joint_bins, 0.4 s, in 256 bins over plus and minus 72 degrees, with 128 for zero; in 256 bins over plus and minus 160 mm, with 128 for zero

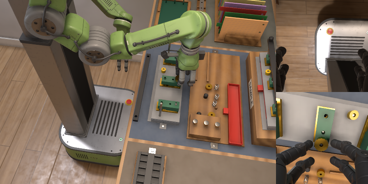R joints -12 -24 53 81 125 142 36, 417 -124 892, 0 0 -100, -19 98 0, 31, tips 18 -24 147, 18 24 147, -18 23 147, -18 -23 146. L joints -22 -41 8 85 163 62 -85, 126 179 602, 0 0 -100, 0 -100 0, 126, tips 18 74 147, 18 -74 147, -18 -74 147, -18 74 147. Torso joints 770. Base. Camera 357 -750 1692, -10 55 -83, 99 17 -1

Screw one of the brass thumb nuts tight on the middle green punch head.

127 127 130 126 129 126 111 40 128 129 128 128 123 128 128 123 128 128 134 128 128 128 128 128 128 128 128 255 128 128 128 128 128 128 128 128 128 128 128 128 128 128 128 128
